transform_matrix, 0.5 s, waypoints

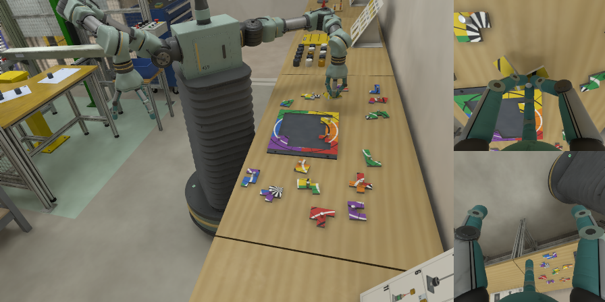R 361 -375 1081, 0 0 -100, 0 100 0, 142, tips 0 -82 147, 71 41 147, -71 41 147. L 333 485 893, 0 0 -100, 23 97 0, 7, tips 0 10 146, 10 -6 146, -11 -6 146. Base. Camera 1393 -356 1578, -77 21 -60, 34 93 -11
right matrix: -1.000 0.000 -0.002 0.361 0.000 1.000 0.001 -0.375 0.002 0.001 -1.000 1.081; gripper: 0.142; thumb: 0.000 -0.082 0.147; index: 0.071 0.041 0.147; middle: -0.071 0.041 0.147
left matrix: -0.973 0.229 -0.003 0.333 0.229 0.973 -0.001 0.485 0.003 -0.001 -1.000 0.893; gripper: 0.007; thumb: 0.000 0.010 0.146; index: 0.010 -0.006 0.146; middle: -0.011 -0.006 0.146
base: 0.000 0.000 0.000

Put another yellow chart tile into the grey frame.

right matrix: -1.000 0.000 -0.001 0.361 0.000 1.000 0.002 -0.375 0.001 0.002 -1.000 1.081
left matrix: -0.309 0.951 -0.004 0.365 0.951 0.309 0.001 0.421 0.002 -0.004 -1.000 0.892; gripper: 0.000; thumb: 0.000 0.000 0.141; index: -0.003 0.002 0.139; middle: 0.002 0.002 0.138
base: 0.000 0.000 -0.001
